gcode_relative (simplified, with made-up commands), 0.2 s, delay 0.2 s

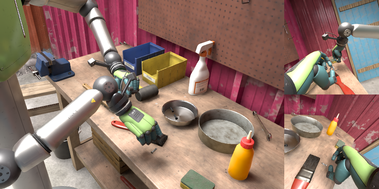R 533 -78 63, 15 15 -98, 88 -47 7, 9, tips 17 30 106, 18 64 108, 6 44 74, -10 40 66, -22 39 60. L 437 58 107, 16 -71 -69, -60 49 -64, 6, tips 18 -31 107, 18 -61 108, 6 -44 69, -10 -41 61, -21 -40 55. Camera 570 -672 636, -8 83 -56, 100 10 0

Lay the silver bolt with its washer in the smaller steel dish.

T1 G91 G1 X1.7 Y-2.3 Z-6.0 A-1.7 B0.8 C-1.2 S8.7
T2 G91 G1 X0.0 Y0.0 Z0.0 A0.0 B0.0 C0.0 S2.2
